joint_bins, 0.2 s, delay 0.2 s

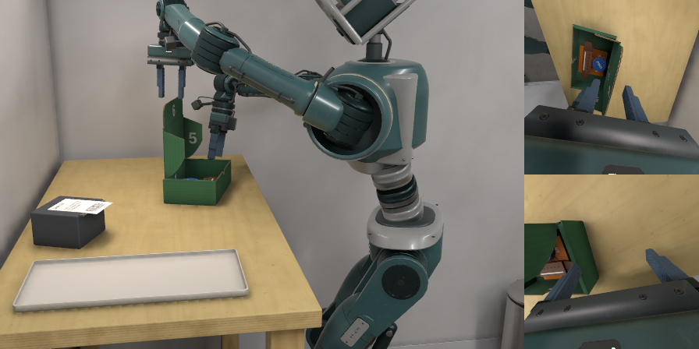R joints 80 44 -77 100 -94 84 -136, 496 -160 66, 11 21 -97, 19 -96 -19, 110. L joints 116 9 -94 58 -71 103 -30, 532 47 272, 4 2 -100, 98 17 4, 40. Torso joints 392. Base. Camera -158 1500 512, 28 -92 -27, -96 -29 0

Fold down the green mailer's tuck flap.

127 128 128 128 127 127 127 255 119 129 126 133 125 120 129 37 128 128 128 128
